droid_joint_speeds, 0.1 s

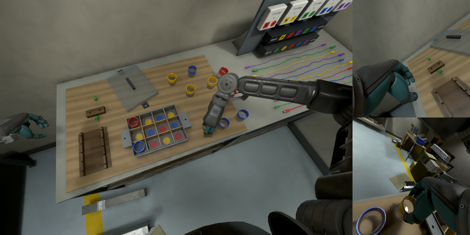R joints 82 66 -102 110 118 -75 -99, 370 -247 97, 1 0 -100, -70 72 0, 44, tips 15 17 124, 23 76 125, 6 76 125, -10 41 58. L joints 65 81 -68 109 67 -56 32, 546 420 200, 0 0 -100, -100 1 0, 27, tips 15 -26 124, 23 -68 125, 6 -68 125, -10 -40 66. Torso joints 417. Base. Camera 216 -20 697, 38 -14 -91, -33 -94 0

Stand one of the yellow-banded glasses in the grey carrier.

[0.16, -0.21, 0.23, 0.08, 0.15, -0.12, 0.40, 0.69, 0.000, 0.000, 0.000, 0.000, 0.000, 0.000, 0.000, 0.010, -0.002, 0.000, 0.008, -0.017, 0.01, 0.00, 0.00, -0.01, 0.01, 0.00, -0.02, 0.71, 0.000, 0.000, 0.000, 0.000, 0.000, 0.000, 0.000, 0.000, 0.000, 0.000, 0.000, 0.000, -0.001, 0.000, 0.000, 0.00]
